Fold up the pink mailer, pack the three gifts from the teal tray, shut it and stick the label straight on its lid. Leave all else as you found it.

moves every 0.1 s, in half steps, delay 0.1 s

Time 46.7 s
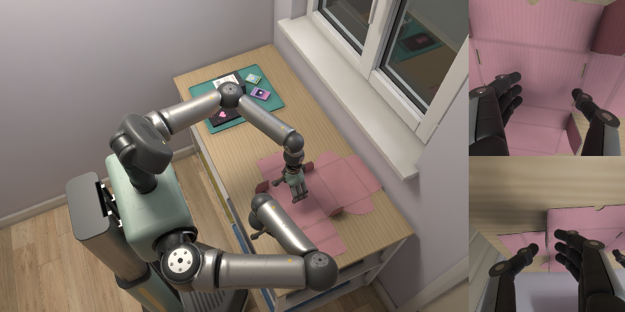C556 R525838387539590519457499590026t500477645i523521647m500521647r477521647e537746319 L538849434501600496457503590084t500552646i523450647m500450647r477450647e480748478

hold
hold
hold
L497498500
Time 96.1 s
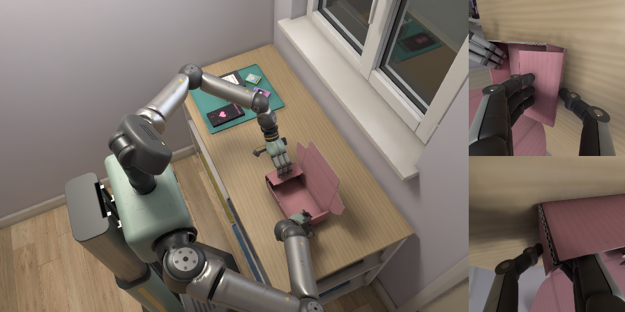C556 R549850399543578545450480584004t500487644i523508645m500509646r477509645e530764295 L528840452520585452466552578039t500529644i523472646m500473647r477472646e447754509

L507512475538500507500
L499520489540498493500m500499500
L493526492539496479500t500501500i500501500m500501500r500501500
L488530499533496467500t500498500
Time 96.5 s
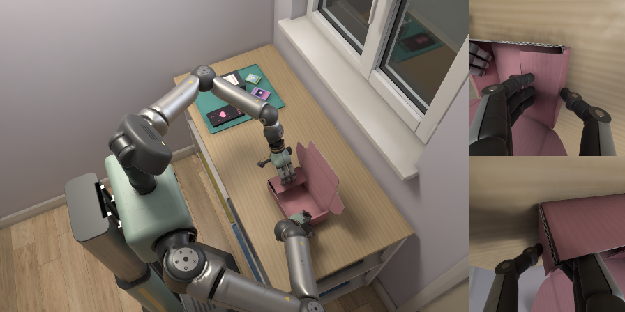C556 R549850399543578545450480584004t500487644i523508645m500509646r477509645e530764295 L529844448521595476465530589040t500531644i523471646m500473646r477471646e456751504

L488528503526498460500t500495500i500503500m500503500r500503500e476520514
L488522506522500459500
L488518506518500461500
L489514507513500464500t500496500i500504500m500503500r500502500
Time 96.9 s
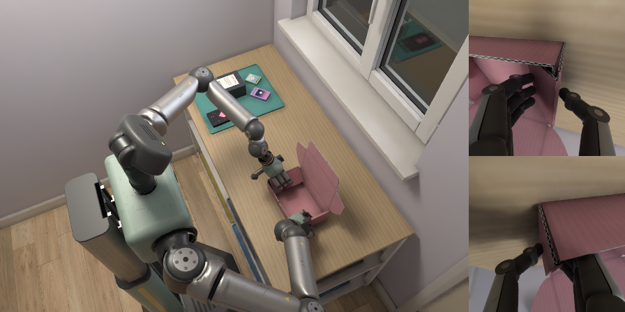C556 R549850399543578545450480584004t500487644i523508645m500509646r477509645e530764295 L528848448545589493471522593036t500528644i523472646m500475646r477473646e451755507

L491512508509502472500t500495499i500505500m500503500r500503500
L493508509505502484500t500494498i500506499m500504499r500504499
L496504512t500494498i500506499m500504499r500504499
Lt500494499i500507499m500504499r500504499
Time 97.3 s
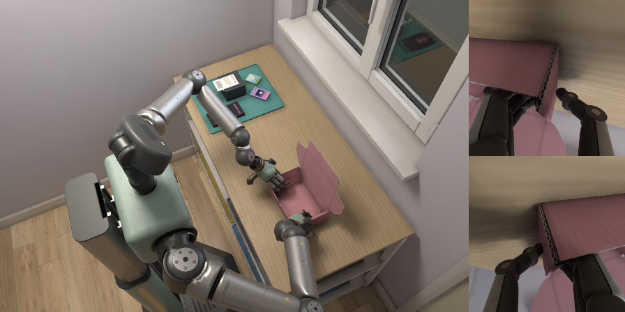C556 R549850399543578545450480584004t500487644i523508645m500509646r477509645e530764295 L527851449561579498476521595028t500524644i523473646m500478646r477476646e444761510

L498502506t500495499m500504499r500504500
Lt500495499i500508499m500505499r500504500
Lt500495499i500509499m500506499r500504500
Lt500494499i500510498m500507499r500504499
